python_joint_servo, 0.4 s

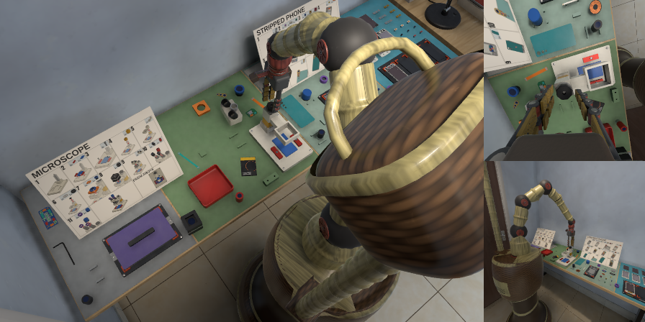R joints 32 14 30 96 0 40 83, 493 -285 984, 0 0 -100, -91 42 0, 47. Torso joints 277. Base. Camera 42 404 2092, 29 -35 -89, -73 -68 3
arm.servo_j([0.553, 0.250, 0.524, 1.671, -0.002, 0.691, 1.453])
arm.gripper.move(0.047)
torso.move(0.277)
base.move(0.000, 0.000, 0.000)

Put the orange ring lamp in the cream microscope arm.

arm.servo_j([0.492, 0.279, 0.484, 1.606, -0.001, 0.769, 1.017])
arm.gripper.move(0.070)
